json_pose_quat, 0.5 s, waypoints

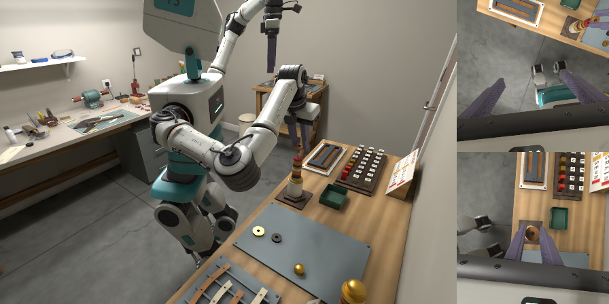R 456 -93 229, 19 32 -93, 86 -51 0, 29. L 337 160 439, 0 0 -100, 0 -100 0, 128. Base. Camera 389 -832 604, -22 85 -49, 97 22 -5
{"right": {"position": [0.456, -0.093, 0.229], "rotation": [0.095, -0.853, -0.487, -0.164], "gripper": 0.029}, "left": {"position": [0.337, 0.160, 0.439], "rotation": [0.001, 1.000, 0.001, 0.000], "gripper": 0.128}, "base": [0.000, 0.000, 0.000]}

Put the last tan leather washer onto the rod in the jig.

{"right": {"position": [0.456, -0.093, 0.216], "gripper": 0.000}}
